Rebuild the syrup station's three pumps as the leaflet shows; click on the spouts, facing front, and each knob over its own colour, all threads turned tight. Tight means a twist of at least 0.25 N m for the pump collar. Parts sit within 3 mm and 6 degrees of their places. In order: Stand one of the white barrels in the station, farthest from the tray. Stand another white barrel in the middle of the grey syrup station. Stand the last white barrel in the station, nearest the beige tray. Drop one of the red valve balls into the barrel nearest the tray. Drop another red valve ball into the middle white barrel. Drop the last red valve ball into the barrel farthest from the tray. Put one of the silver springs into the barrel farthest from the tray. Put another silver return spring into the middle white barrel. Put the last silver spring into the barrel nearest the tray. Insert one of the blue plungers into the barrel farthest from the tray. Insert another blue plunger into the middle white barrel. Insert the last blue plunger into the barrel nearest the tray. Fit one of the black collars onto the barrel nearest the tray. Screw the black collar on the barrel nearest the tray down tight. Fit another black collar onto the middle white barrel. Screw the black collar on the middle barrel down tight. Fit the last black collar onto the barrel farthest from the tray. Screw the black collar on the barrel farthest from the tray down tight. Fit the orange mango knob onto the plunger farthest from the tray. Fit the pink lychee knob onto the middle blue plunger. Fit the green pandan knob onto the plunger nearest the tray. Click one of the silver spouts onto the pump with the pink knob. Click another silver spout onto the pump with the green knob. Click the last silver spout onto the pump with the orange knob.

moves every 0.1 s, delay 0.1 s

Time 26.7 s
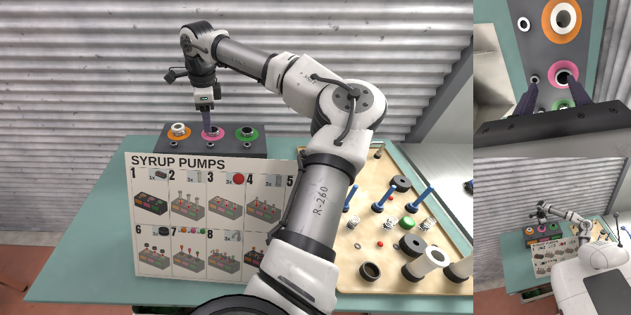C544 R481598380500600501488499599056e544548315

R516501495e514510495
R539499486e530497480
R554497479e542496469
R556498477
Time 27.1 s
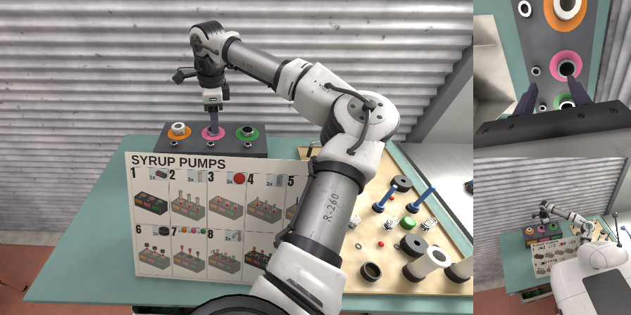C544 R489598378500600500488500599059e551552312

R554499476
R554499475
R554498472
R554498471
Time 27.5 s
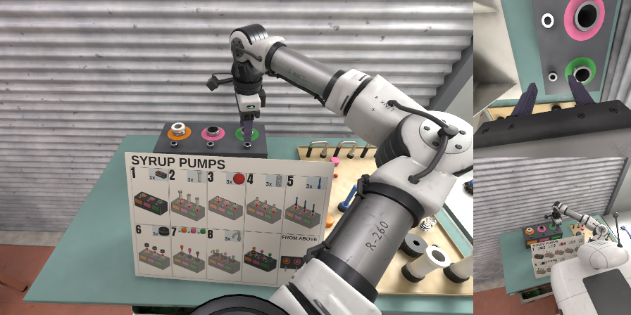C544 R511597368500600500488499599059e568552298

R552498471
R551498471
R551499469
R551499467
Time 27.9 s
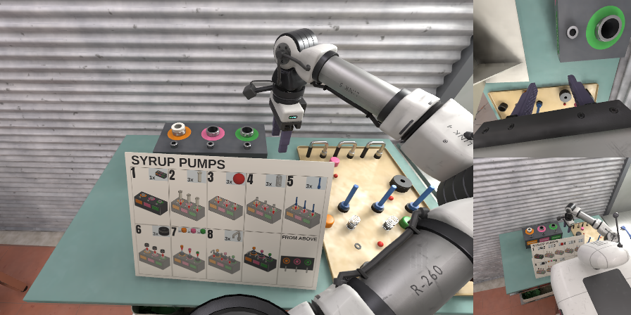C544 R533597356499600501488499599059e580554280

R550500466
R548502465
R547505464e514517455
R547508463e511518455
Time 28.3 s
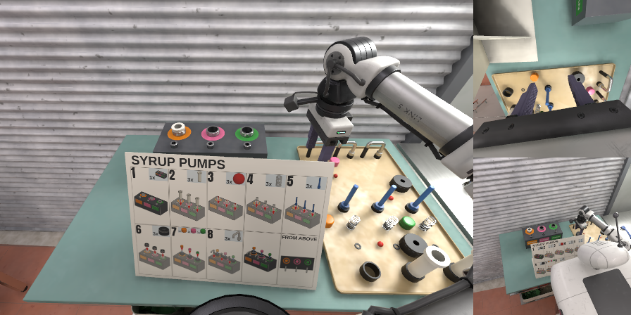C544 R554597342499600501488499599059e588557261

R546511463e508517454
R545513461e505516453
R543514461
R542514460
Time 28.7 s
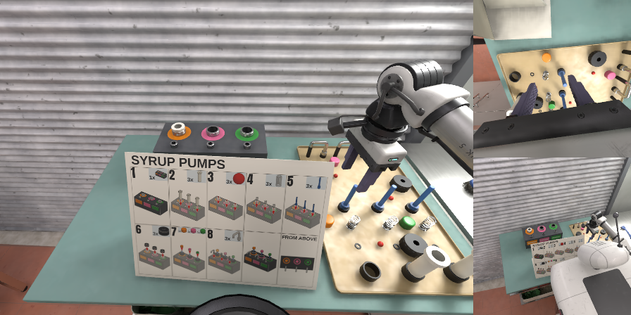C544 R572601327499600501488499599059e592564241

R541514459
R541514458499500499500
R540515457
R539514457
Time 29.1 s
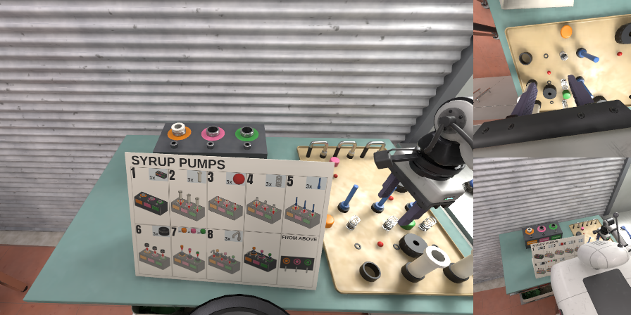C544 R590607310500600500488499599059e591571223

R534513461
R528510466e491514473
R518507478e495513486
R508503491e498509494
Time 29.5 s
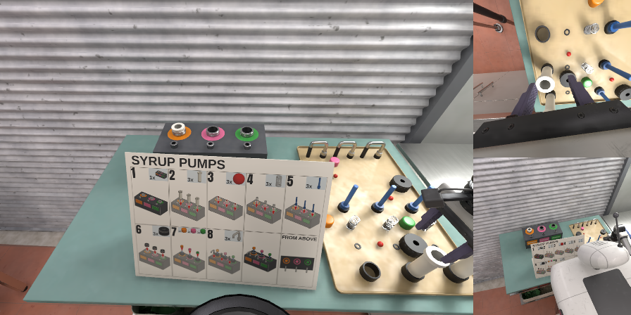C544 R604612294500600500488500599059e587576208

hold
hold
hold
hold
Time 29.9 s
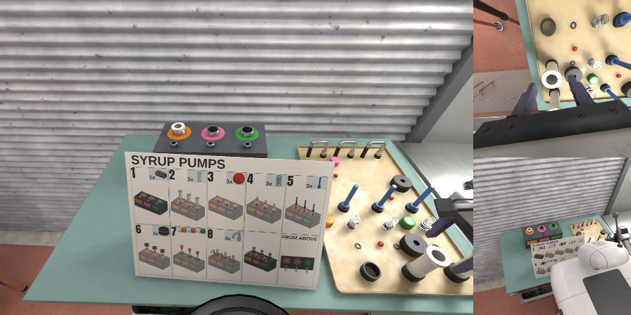C544 R606612292500600500488500599059e587578207

R500506500
R500513499
R500515499
R501513500e500516501
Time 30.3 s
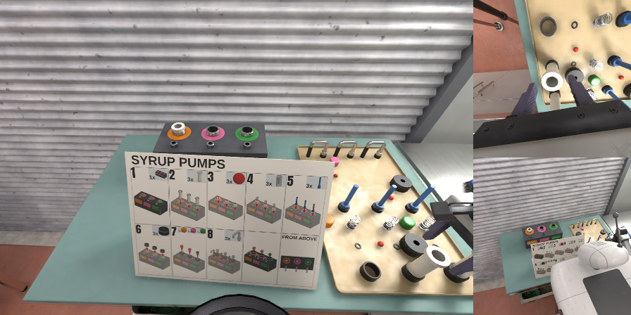C544 R606616292500600500488500599059e587579207

R500508500
hold
hold
R500499500500500500460
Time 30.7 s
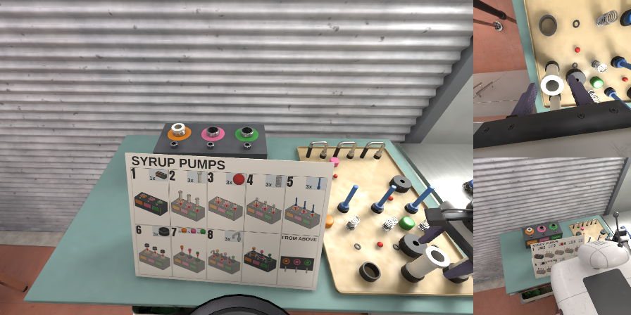C544 R606619292500600500488500599059e587584207

R500500500500500500460
R500501500500500500460
R500501500
R500500500500500500460
R500500500500500500490
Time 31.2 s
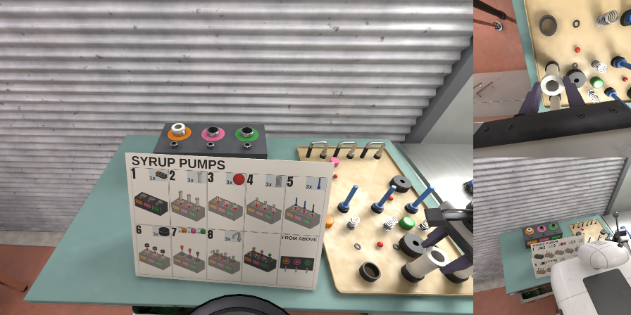C544 R606619292500600500488500599041e587584207

R500500500500500500490
R500500500500500500490
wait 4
R500483500e501483501
R499465502e500462501
R492457509e498443504
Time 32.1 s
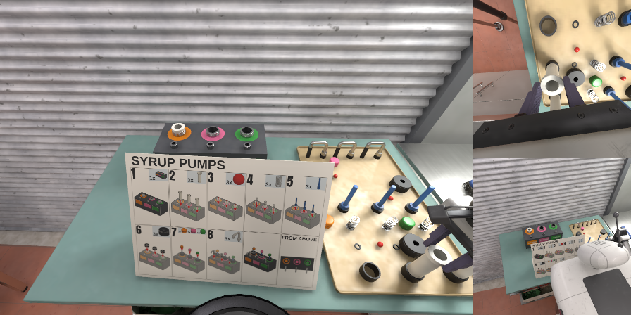C544 R606615292500600500488500599040e586582206

R483462518e495437509
R473472530e495440519
R465483538e499458528
R461489542e504476534
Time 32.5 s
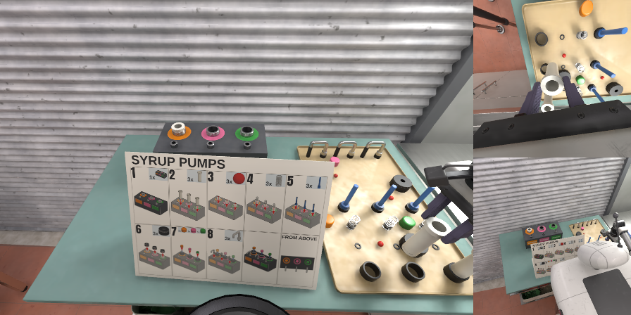C544 R598600301500600500488500599040e585558211

R460491542e506486537
R459490541e507494540
R458490540e506496543
R458490540
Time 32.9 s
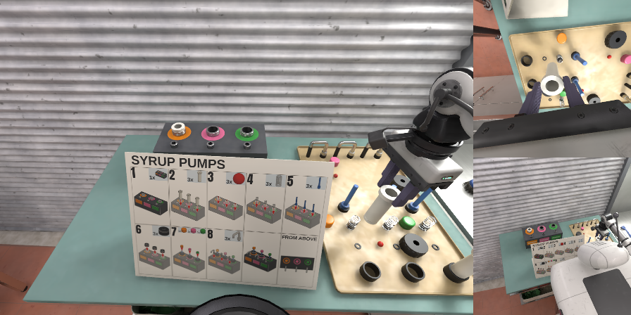C544 R581596318500600500488500599040e587550226

R458490539
R457490538
R456490538
R456490538
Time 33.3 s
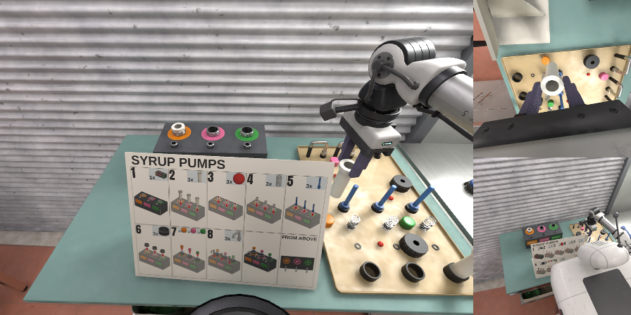C544 R564592333500600499488501599040e587546245

R456490537
R455489536e489501549
R454489535e487504549
R454490534
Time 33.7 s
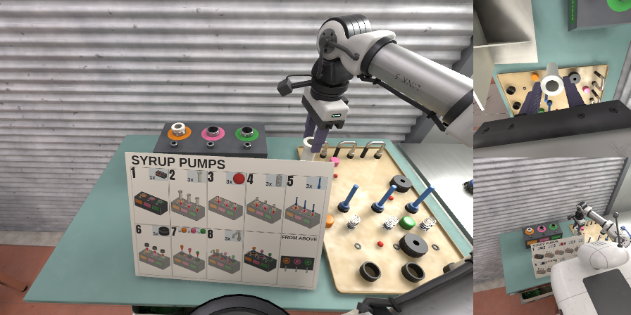C544 R545588348500600499488501599040e582543265

R453490534501500500500
R452490533
R452492532
R452493532
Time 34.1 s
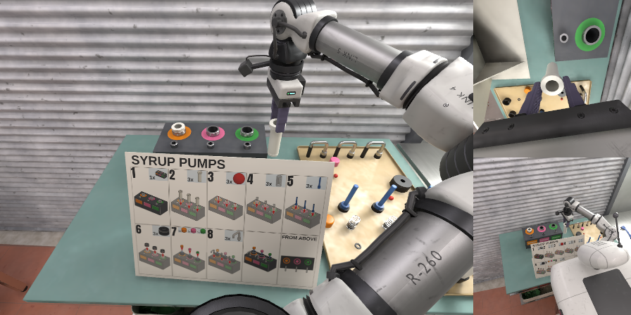C544 R526584362500600500488500599040e573541284

R451494531
R450495530
R450497530
R449498530
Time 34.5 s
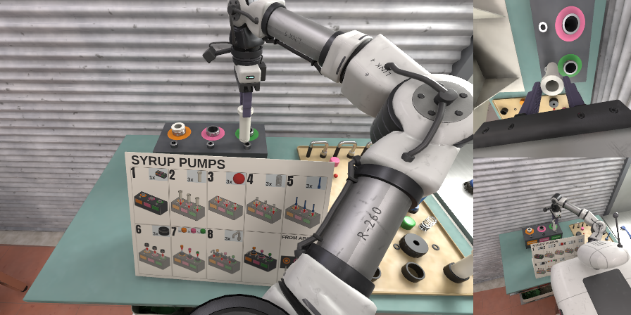C544 R505582375500600500488500599040e559540300

R450498528
R456498524
R466499519
R481500511
